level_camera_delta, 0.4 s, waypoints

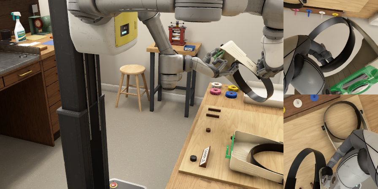R 412 317 921, -10 68 72, 16 73 -67, 7, tips 16 33 134, 17 66 135, 7 48 74, -11 43 65. L 336 314 1069, 83 -46 33, -56 -59 58, 66, tips 12 -9 134, 26 -90 135, 7 -93 135, -11 -47 60. Base. Camera 1466, 0 40 91, 100 0 0

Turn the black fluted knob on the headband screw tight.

R500500501506572581498t500500500i500500500m500500499r500500499 L500501501500500500485t507453489i497525496m499524495r500500500 B500500500
